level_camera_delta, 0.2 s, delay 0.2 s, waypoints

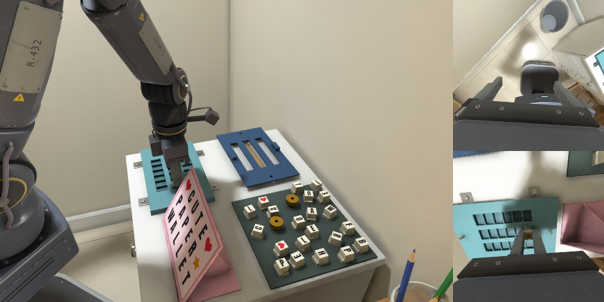R -115 469 560, 0 100 0, 31 0 -95, 17. L -532 268 792, 0 100 0, 89 0 -46, 110. Base. Camera 1226, 0 58 82, 100 1 0

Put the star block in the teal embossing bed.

R501506501499501501496 L500500500500500500500 B500500500
